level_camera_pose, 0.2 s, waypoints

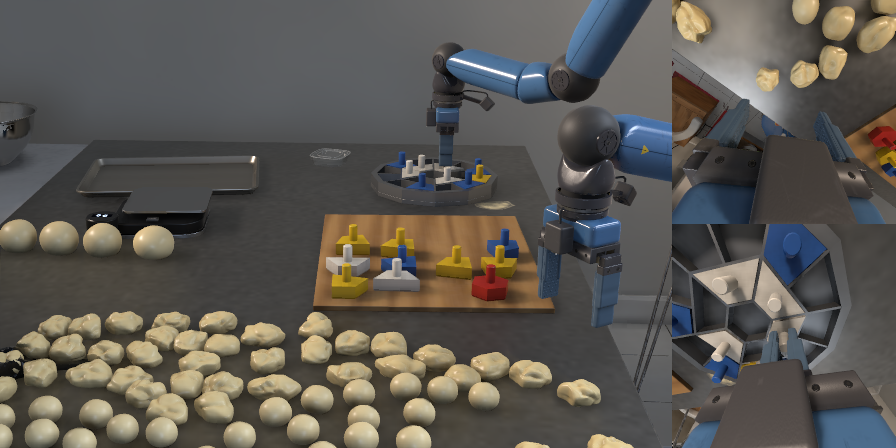R 244 593 2138, 0 100 0, 8 0 100, 14. L 312 523 1189, 0 100 0, -47 0 88, 94. Base. Camera 644, 0 33 94, 100 0 0
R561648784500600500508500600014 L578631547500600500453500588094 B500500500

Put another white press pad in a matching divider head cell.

R561649784500600500508500600030
